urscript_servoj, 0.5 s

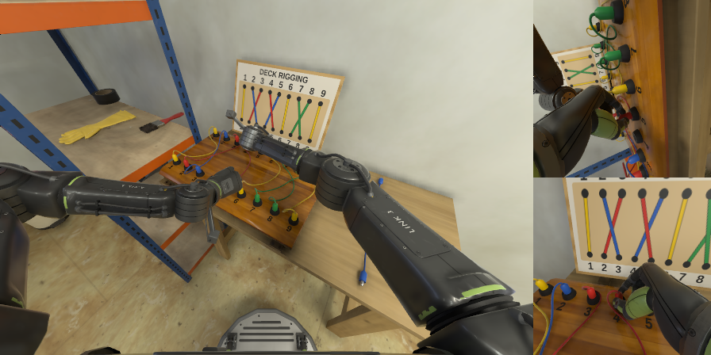R joints 79 -9 -88 37 29 -53 116, 736 74 84, 45 42 -79, 78 -61 11, 1, tips 18 35 123, 16 59 124, 7 45 63, -10 43 56, -22 41 51. L joints 89 46 -110 128 14 -66 25, 499 140 84, 70 41 -58, -47 88 6, 0, tips 16 -42 122, 16 -64 126, 7 -45 63, -10 -43 55, -22 -42 51. Torso joints 411. Base. Head 0 46. Camera 101 0 521, 70 0 -72, 0 -100 0
servoj([1.3815, -0.1519, -1.5274, 0.6496, 0.5096, -0.9186, 2.0263]) # right
rq_move(251) # right
set_thumb([0.018, 0.035, 0.123]) # right
set_index([0.016, 0.059, 0.124]) # right
set_middle([0.007, 0.045, 0.063]) # right
set_ring([-0.010, 0.043, 0.056]) # right
set_little([-0.022, 0.041, 0.051]) # right
servoj([1.5605, 0.7959, -1.9167, 2.2383, 0.2367, -1.1542, 0.4360]) # left
rq_move(255) # left
set_thumb([0.016, -0.042, 0.122]) # left
set_index([0.016, -0.064, 0.126]) # left
set_middle([0.007, -0.045, 0.063]) # left
set_ring([-0.010, -0.043, 0.055]) # left
set_little([-0.022, -0.042, 0.051]) # left
set_torso([0.411])
set_base([0.000, 0.000, 0.0000])
set_head([-0.0005, 0.8003])

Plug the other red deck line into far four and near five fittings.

servoj([1.3700, -0.1754, -1.5257, 0.6083, 0.5148, -0.9179, 2.0285]) # right
rq_move(255) # right
set_thumb([0.020, 0.068, 0.106]) # right
set_index([0.023, 0.026, 0.106]) # right
set_ring([-0.011, 0.042, 0.056]) # right
set_little([-0.021, 0.041, 0.052]) # right
servoj([1.5711, 0.7948, -1.9253, 2.2371, 0.2477, -1.1544, 0.4366]) # left
set_thumb([0.020, -0.071, 0.106]) # left
set_index([0.023, -0.025, 0.105]) # left
set_little([-0.021, -0.041, 0.051]) # left
set_torso([0.410])
set_base([0.000, 0.000, -0.0001])
